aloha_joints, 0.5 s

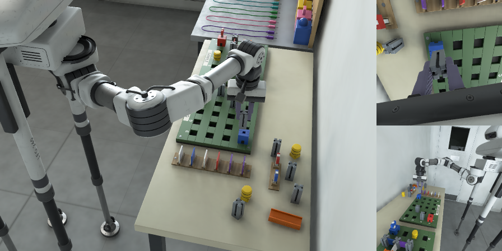R joints 42 105 -89 104 -76 88 -34, 722 95 955, 1 -1 -100, -99 -11 -1, 23. Torso joints 607. Base. Camera 760 -872 1807, -16 71 -69, 98 22 0
[0.732, 1.839, -1.546, 1.820, -1.319, 1.530, -0.596, 0.21, 0.607, 0.000, 0.000, 0.000]

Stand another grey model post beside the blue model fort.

[0.634, 1.816, -1.623, 1.953, -1.368, 1.438, -0.266, 0.00, 0.607, 0.000, 0.000, 0.000]
